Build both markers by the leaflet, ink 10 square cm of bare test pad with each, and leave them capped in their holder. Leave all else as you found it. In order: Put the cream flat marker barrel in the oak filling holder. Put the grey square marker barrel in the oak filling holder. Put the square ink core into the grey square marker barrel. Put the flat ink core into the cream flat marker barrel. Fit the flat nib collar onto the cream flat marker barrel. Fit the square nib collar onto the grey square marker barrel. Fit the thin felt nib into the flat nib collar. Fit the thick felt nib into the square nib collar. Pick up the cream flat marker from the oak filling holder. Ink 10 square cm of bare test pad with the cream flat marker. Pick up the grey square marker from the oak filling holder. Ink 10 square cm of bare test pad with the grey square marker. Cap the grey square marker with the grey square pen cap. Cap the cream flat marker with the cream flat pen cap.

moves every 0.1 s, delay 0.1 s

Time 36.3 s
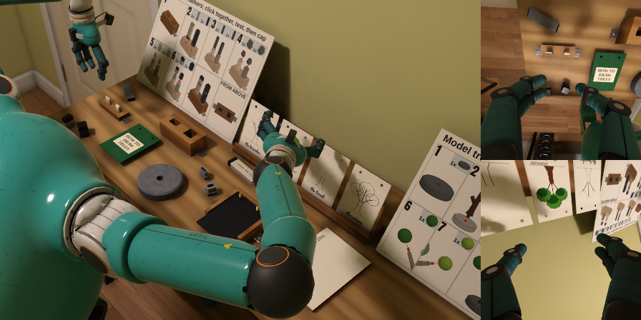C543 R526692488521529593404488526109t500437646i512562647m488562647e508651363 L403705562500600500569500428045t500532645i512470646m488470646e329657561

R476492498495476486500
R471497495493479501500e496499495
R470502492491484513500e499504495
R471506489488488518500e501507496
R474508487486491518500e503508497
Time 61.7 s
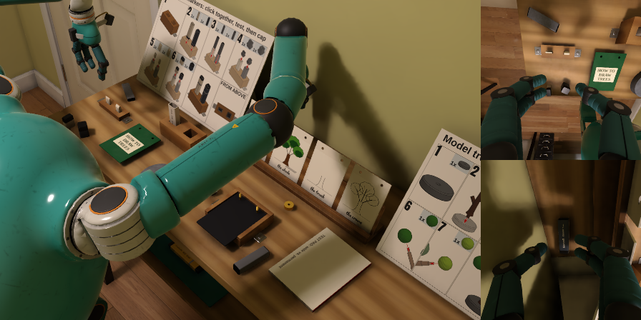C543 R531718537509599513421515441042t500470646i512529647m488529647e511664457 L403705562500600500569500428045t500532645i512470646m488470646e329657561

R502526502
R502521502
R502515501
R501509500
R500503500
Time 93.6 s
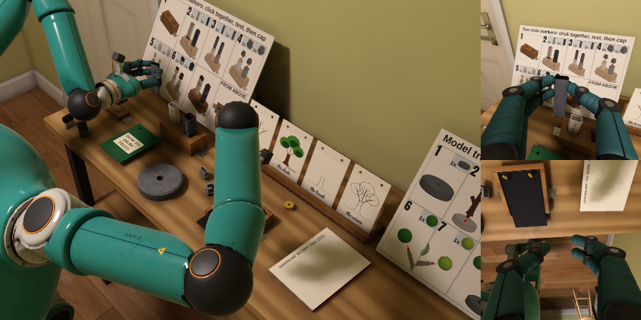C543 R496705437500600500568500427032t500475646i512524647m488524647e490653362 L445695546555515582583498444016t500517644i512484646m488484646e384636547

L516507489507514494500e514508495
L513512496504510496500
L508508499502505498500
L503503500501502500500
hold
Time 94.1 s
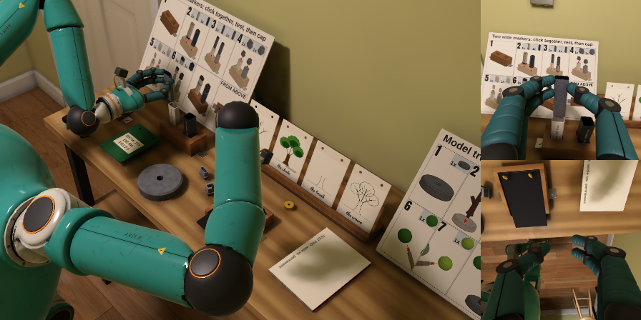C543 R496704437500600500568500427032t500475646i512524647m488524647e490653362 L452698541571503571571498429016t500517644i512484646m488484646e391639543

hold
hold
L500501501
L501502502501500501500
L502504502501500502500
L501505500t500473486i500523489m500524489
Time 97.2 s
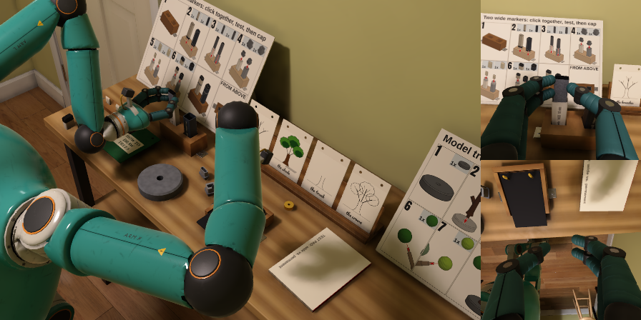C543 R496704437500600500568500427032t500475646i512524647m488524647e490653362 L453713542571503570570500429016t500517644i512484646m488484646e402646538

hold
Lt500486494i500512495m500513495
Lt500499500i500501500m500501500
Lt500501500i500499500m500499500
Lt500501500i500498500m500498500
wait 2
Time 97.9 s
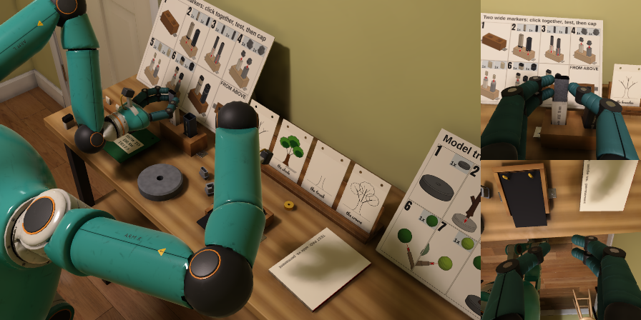C543 R496704437500600500568500427032t500475646i512524647m488524647e490653362 L453713542571503570570500429021t500520645i512482646m488482646e402646538

L499498500t500505500i500495500m500495500
L498493499t500507500i500495500m500495500
L498485495502499503500t500501500i500500501m500500501
L499477489505497508500t500497500i500502500m500502500
L502478484507495515500
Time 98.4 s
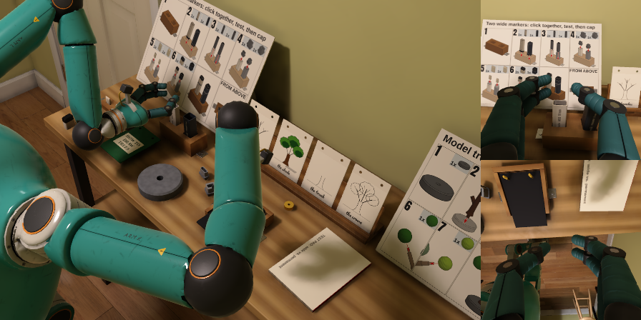C543 R496704437500600500568500427032t500475646i512524647m488524647e490653362 L452708541570504571571504430029t500524645i512478647m488478647e401643537

L507486482510493521500i500501500
L510493482510493526500
L512498482508494528500
L512500483506495528500
L511502483504496529500t500501501e505494484
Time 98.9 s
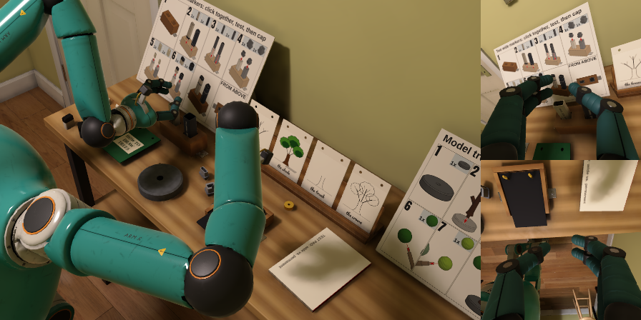C543 R496704437500600500568500427032t500475646i512524647m488524647e490653362 L456703532556519580567546442024t500521645i512480647m488480646e402632525

L511502484502498529500e502498494
L511504484499500530500e502499496
L511505484497502530500e502504502
L511505485495504529500e503509507
L511507487493506528500
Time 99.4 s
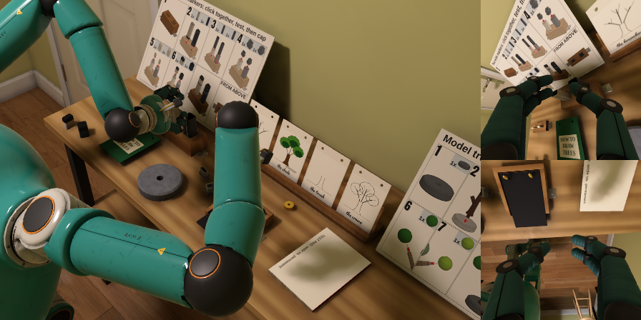C543 R496704437500600500568500427032t500475646i512524647m488524647e490653362 L462706523538545581533575442025t500522646i512480647m488480646e404631520

L511508487492508526500
L511509486490511525500
L511510486488513524500
L510511487487514523500
L510512488486515521500
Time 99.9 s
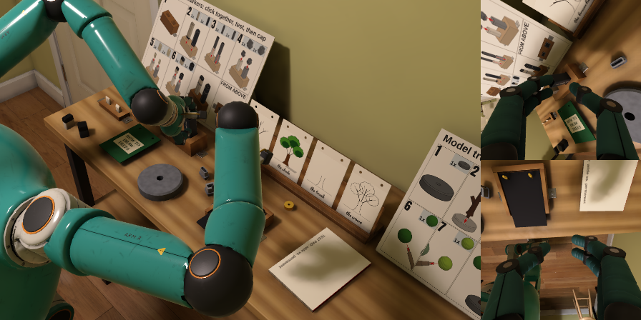C543 R496704437500600500568500427032t500475646i512524647m488524647e490653362 L467711515522573564486568428025t500522646i512480647m488480646e406635523

L510513488484517519500
L510513488483518516500
L510514489482519514500
L509516489482520512500
L509518490482520509500
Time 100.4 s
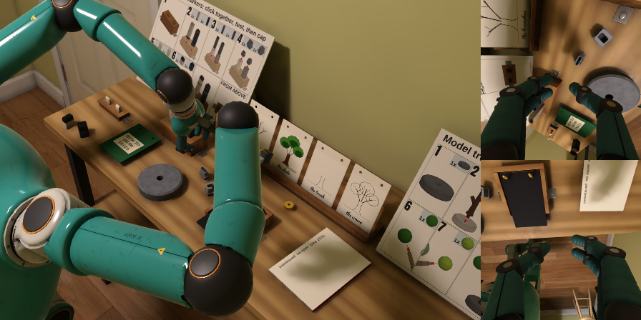C543 R496704437500600500568500427032t500475646i512524647m488524647e490653362 L472719508511594533445533424025t500522646i512480647m488480646e407644529

L508521491483518506500
L506522493486515504500
L505522495490510503500
L503516497494505501500
L501508499498502500500
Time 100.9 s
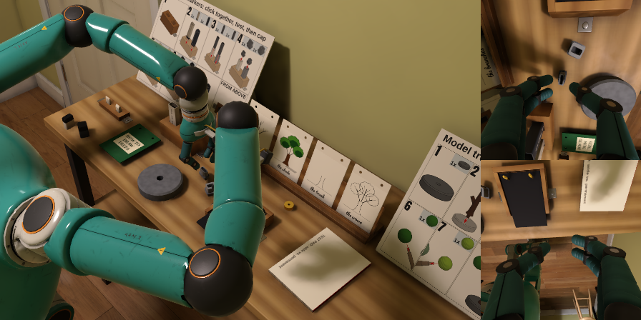C543 R496704437500600500568500427032t500475646i512524647m488524647e490653362 L476731503506600506424508436025t500522646i512480647m488480646e408658536

L500501500500501500500
hold
hold
hold
L500503501500501500500
L499507501500502500500
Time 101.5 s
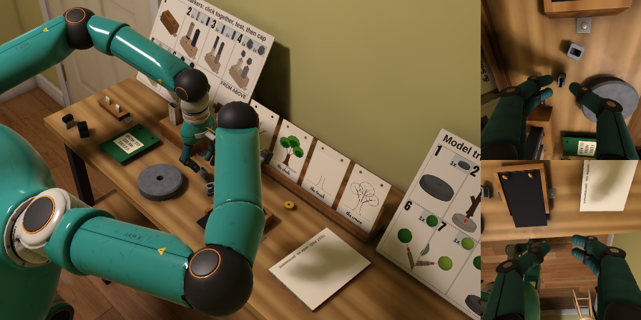C543 R496704437500600500568500427032t500475646i512524647m488524647e490653362 L476732503506600505423508437025t500522646i512480647m488480646e408660536

L499510502500503500500
L500511502
L500511501
L500509500t500495500i500504500m500504500
L500506500t500494500i500505500
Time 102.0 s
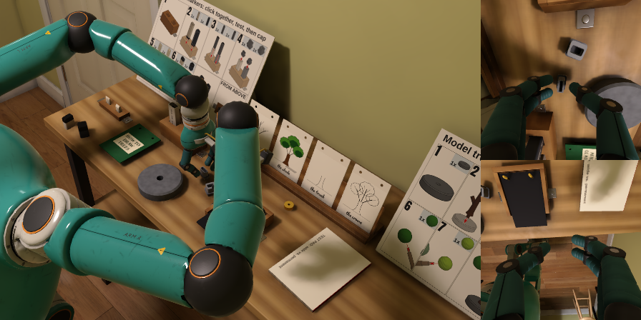C543 R496704437500600500568500427032t500475646i512524647m488524647e490653362 L476737503506600505421508440024t500521646i512480647m488480646e409662537

L500504500t500494500i500505500m500504500
Lt500494500i500505500m500505500
Lt500494500i500505500
Lt500494500i500505500m500505500
Li500505500m500505500
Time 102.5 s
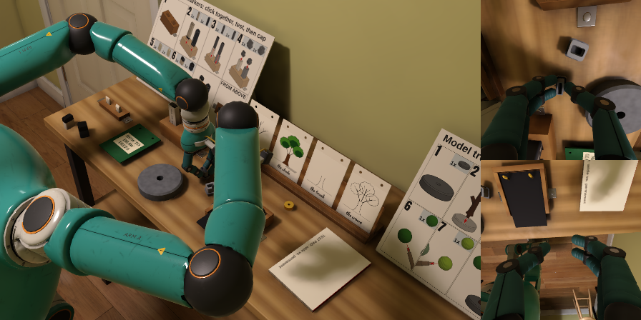C543 R496704437500600500568500427032t500475646i512524647m488524647e490653362 L476739503506600505421508440009t500513646i512487647m488486647e409663537

Lt500496498i500503499m500502499
Lt500490495i500507497m500507497
Lt500484492i500511495m500511495
Lt500484492i500512494m500512495
Lt500484492i500513494m500513495
hold
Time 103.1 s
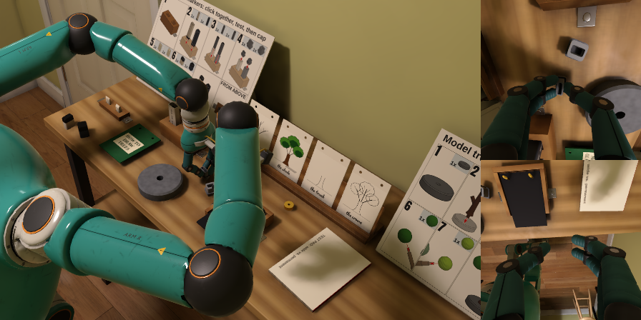C543 R496704437500600500568500427032t500475646i512524647m488524647e490653362 L476739503506600505421508440006t500511645i512488647m488487646e409663537

L500499500
L500495500500501499500m500512495
Re500500501 L498488500e497489500
L493479501500500500500
L486471503500499500500
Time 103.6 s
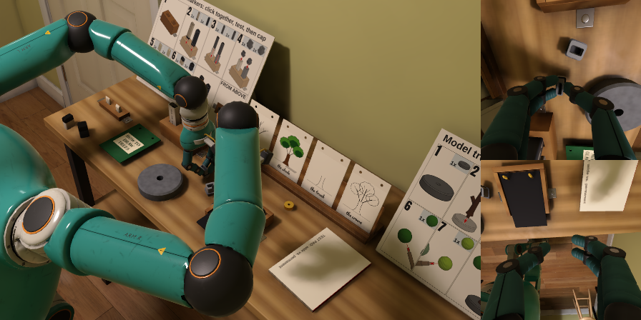C543 R496704437500600500568500427032t500475646i512524647m488524647e490653362 L475736503507600504420508440005t500511645i512489646m488488646e408661537

L478466507500497500500
L471464512501496500500
L469466519500496500500
L471470525500496501500
L475472533500496501500
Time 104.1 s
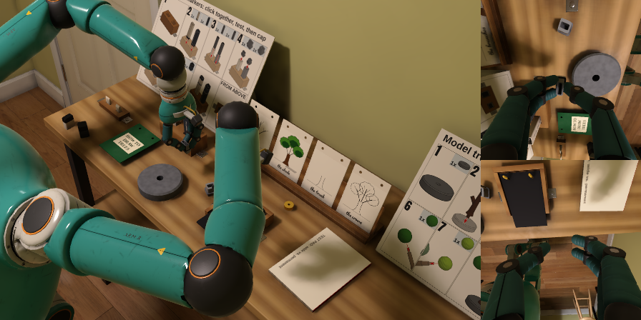C543 R496704437500600500568500427032t500475646i512524647m488524647e490653362 L463719509508600505423509436005t500511645i512489646m488488646e396650545

L480475538500496500500e468488517
L487480543500496500500e472492514
L493485546500496500500e477497512
L498492545500496500500
L501498540500497500500
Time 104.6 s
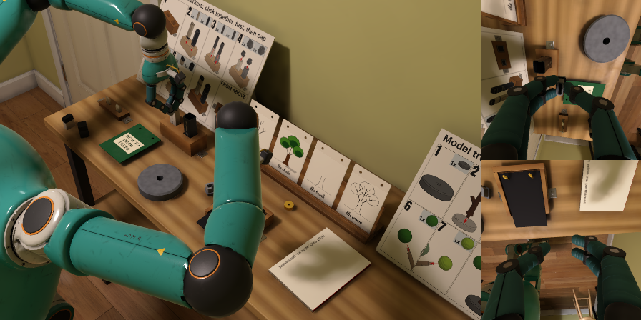C543 R496704437500600500568500427032t500475646i512524647m488524647e490653362 L454706530507600506429509431005t500511645i512489646m488488646e381645554

L503506530
L503509519500499500500
L502507510
hold
L500501500
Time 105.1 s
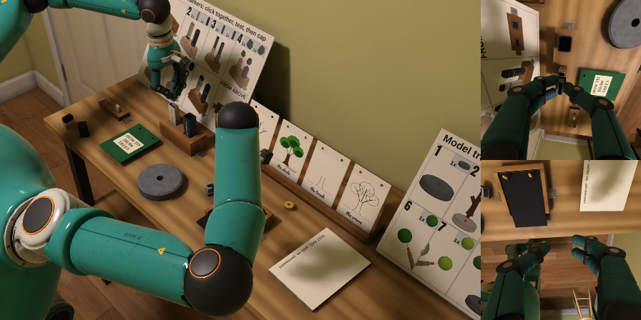C543 R496704437500600500568500427032t500475646i512524647m488524647e490653362 L455708544507600505431509428005t500511645i512489646m488488646e378648557

hold
hold
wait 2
L501502499500499501500
L501504499
L501505499
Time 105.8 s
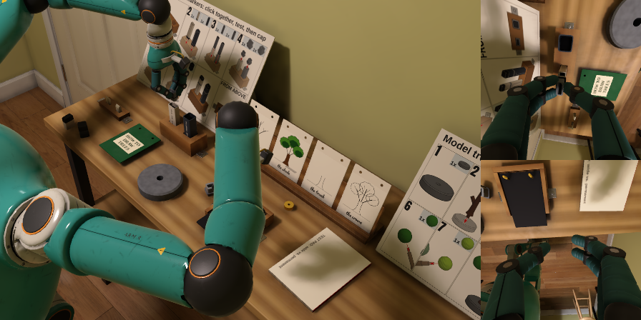C543 R496704437500600500568500427032t500475646i512524647m488524647e490653362 L455709544507600506431509428005t500511645i512489646m488488646e378648557

L500505500
L500506500
L500506500
L500506500
L499505501
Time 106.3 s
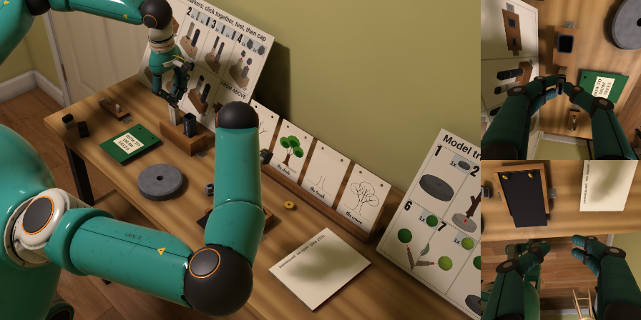C543 R496704437500600500568500427032t500475646i512524647m488524647e490653362 L455712544506600505431508428005t500511645i512489646m488488646e379650557

L498505502
L499505502
L500505500
L501505499
L501505499
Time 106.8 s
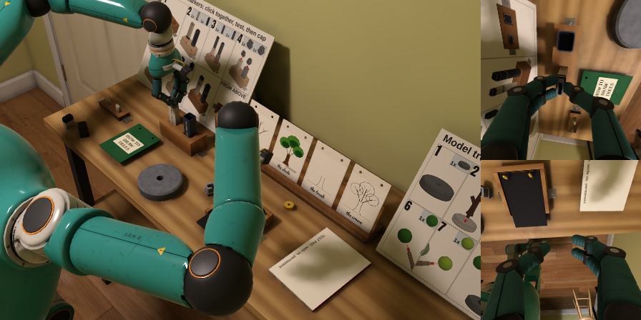C543 R496704437500600500568500427032t500475646i512524647m488524647e490653362 L455715544506600506431508428005t500511645i512489646m488488646e379651558

L500504499
L500506500
L500507500
L500509500
L500511500
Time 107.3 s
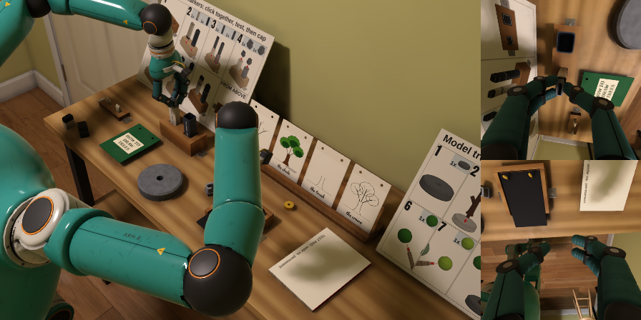C543 R496704437500600500568500427032t500475646i512524647m488524647e490653362 L455716544507600506431509428005t500510645i512488646m488488646e379652558

L500512500
L500514500
L500515500
L501500501
hold
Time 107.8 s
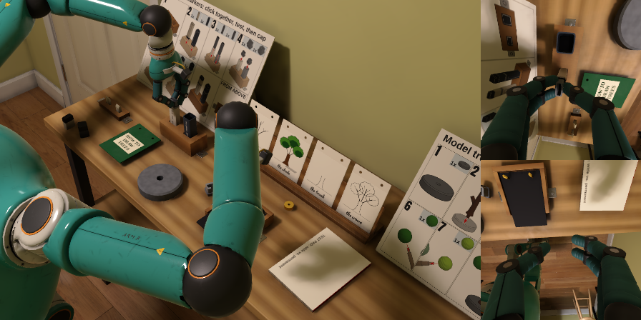C543 R496704436500600500568500427032t500475646i512524647m488524647e490653362 L455716544507600506432509428005t500510644i512488646m488487646e379652558

L501501500
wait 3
L500501500t500490495i500508497m500508497
Lt500498499i500502499m500502499
Lt500501500i500499500m500499500
Lt500502500i500498500m500498500
Li500498500m500498500
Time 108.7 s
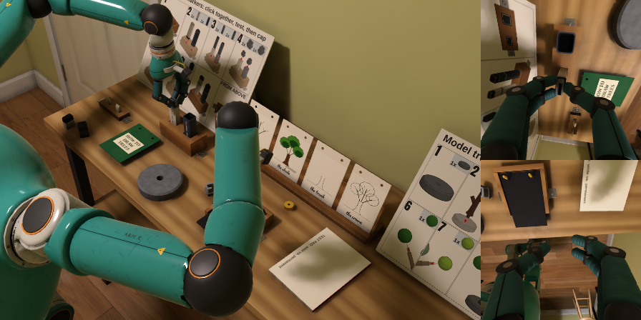C543 R496704437500600500568500427032t500475646i512524647m488524647e490653362 L455716544506600506431508428009t500512645i512486646m488485646e379652558

hold
L500499500t500507500i500495500m500495500
L500496500t500509500
L500491500i500497500m500497500
L500486500t500503500
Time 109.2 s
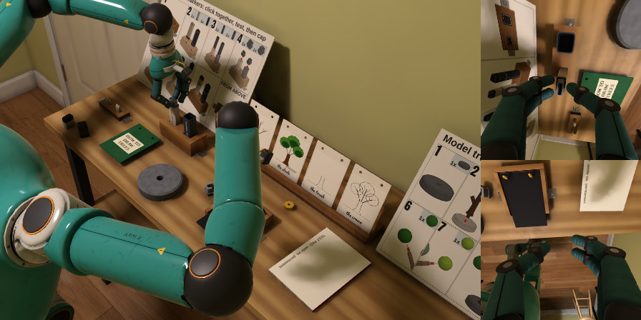C543 R496704437500600500568500427032t500475646i512524647m488524647e490653362 L455715544506600506431508428020t500519645i512482646m488481646e379652558

L501482496500497500500t500504500i500495500m500496500
L506478486499491501500
L512479474499485501500
L519488461499477501500
L522498453499471501500e533490473
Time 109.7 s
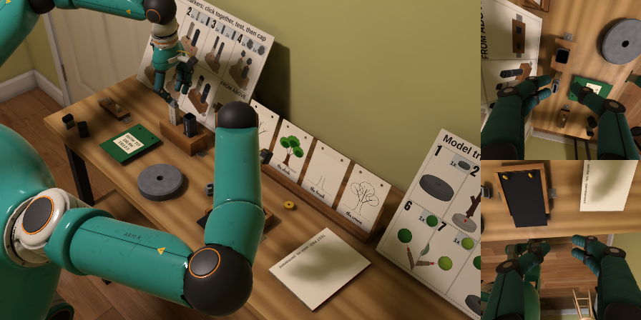C543 R496704437500600500568500427032t500475646i512524647m488524647e490653362 L459705536505600506445507417030t500524645i512477646m488477646e383647554

L524507449499469500500e535493470
L523514450499470500500e535498469
L522520452499471501500e534505469
L522525454499471500500
L521529456499473500500
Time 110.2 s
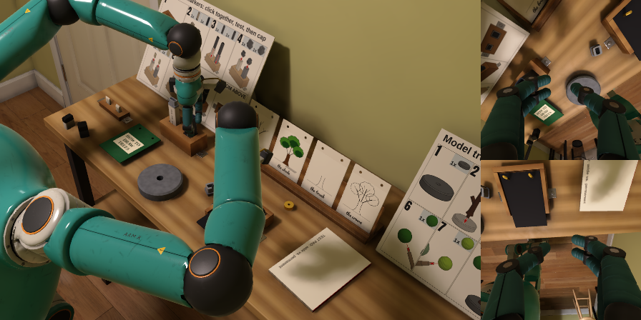C543 R496704437500600500568500427032t500475646i512524647m488524647e490653362 L471711509500600506497506400030t500524645i512477646m488477646e401645538

L519531460499475500500
L516533467499479500500
L512533474499484500500
L508527483500490500500
L505521490500494499500
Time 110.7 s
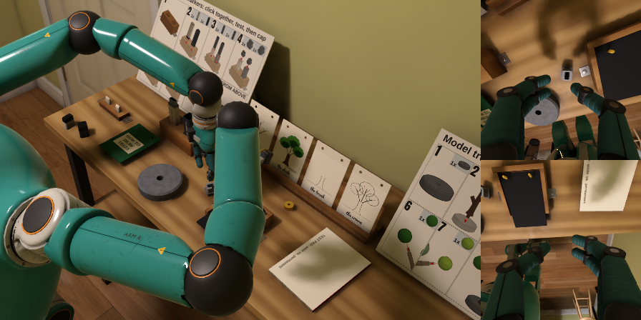C543 R496704437500600500568500427032t500475646i512524647m488524647e490653362 L479728491497600504535505406030t500524645i512477646m488477646e415654523

L502510497
hold
L500499500500500500500
hold
L500500500
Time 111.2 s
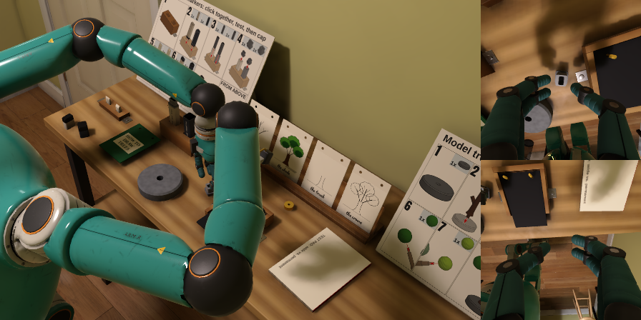C543 R496704437500600500568500427032t500475646i512524647m488524647e490653362 L480732490498600505538505408030t500524645i512477646m488477646e417658521

hold
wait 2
L500503500
L501507500
L501510501
L501510501
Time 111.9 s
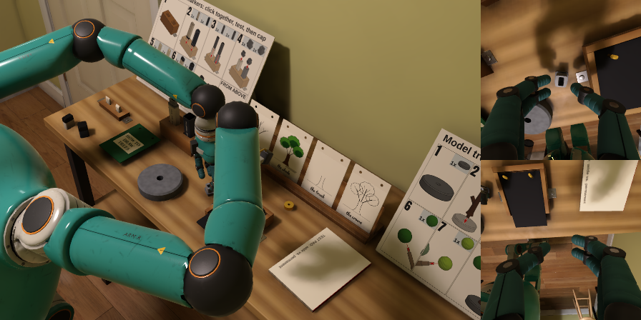C543 R496704437500600500568500427032t500475646i512524647m488524647e490653362 L480734490498600505538505408030t500524645i512477646m488477646e417658521

L500509501
L500509500t500497500i500504500m500503500
L500507500m500504500
L500504500t500497500i500505500
Lt500497500i500505500m500504500
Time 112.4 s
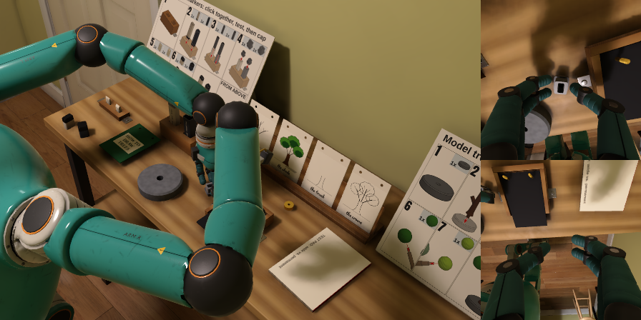C543 R496704437500600500568500427032t500475646i512524647m488524647e490653362 L480738490498600505538505408026t500522645i512479646m488479646e418661521

Lt500497500i500505500m500504500
L500500500t500497500i500505500m500504500
Lt500497500i500505500m500504500
Lt500501500i500501500m500504500
Lt500498499i500502499m500502499
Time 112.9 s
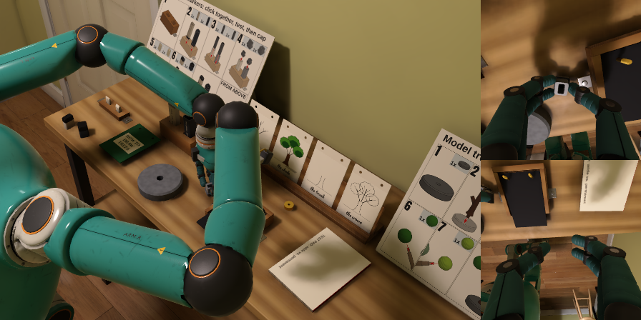C543 R496704437500600500568500427032t500475646i512524647m488524647e490653362 L480739490498600505538505408018t500519645i512485647m488483646e418661521

Lt500491497i500506497m500506498
Lt500485494i500511496m500509496
L500499500t500484494i500511496m500510496
L500495500i500512496m500511496
L500488501
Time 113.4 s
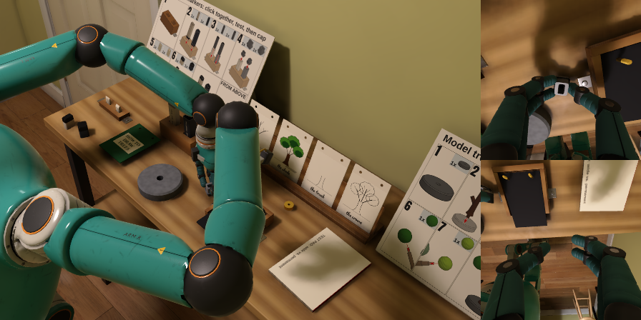C543 R496704437500600500568500427032t500475646i512524647m488524647e490653362 L480739490498600505538505408015t500517644i512486646m488485646e418661521

L498478505500504499500
L496469511500508499500e490479509
L492463519500515500500
L490461526499521501500
L488464532499525500500
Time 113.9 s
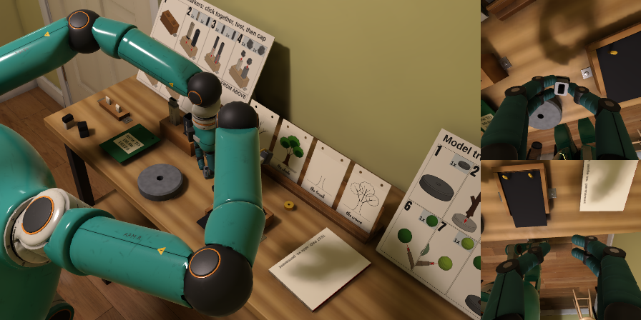C543 R496704437500600500568500427032t500475646i512524647m488524647e490653362 L479726495499600505526505404015t500517645i512486646m488485646e414653525

L487468536499527500500
L487473538499529500500
L487478537500529500500
L487485537500528499500
L488490537500528499500
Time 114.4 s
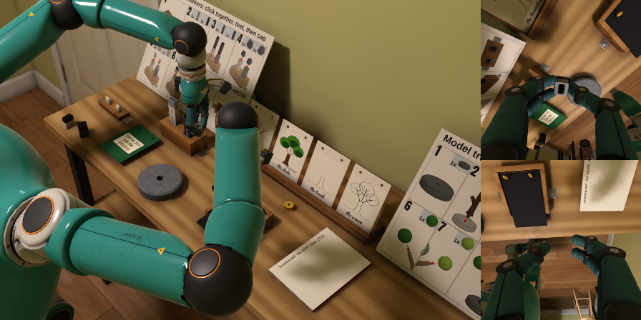C543 R496704437500600500568500427032t500475646i512524647m488524647e490653362 L472709514501600503476503403015t500517645i512486646m488485646e402648539

L489498535501527499500e480502519
L490504531501524500500
L493510523501517500500
L496513516500511500500
L497509508500506500500
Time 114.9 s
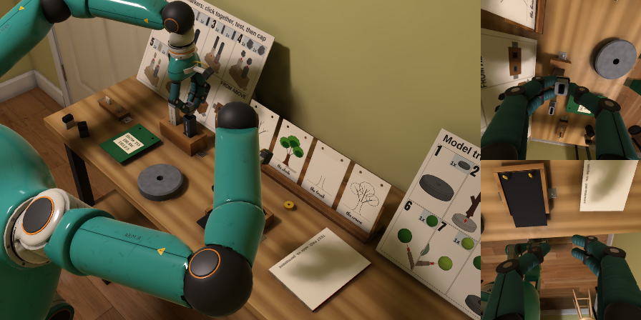C543 R496704437500600500568500427032t500475646i512524647m488524647e490653362 L466709531504600502437504423015t500517645i512486646m488485646e392650549

L499503502
hold
hold
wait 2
L502501500500499500500
L503503500500498501500
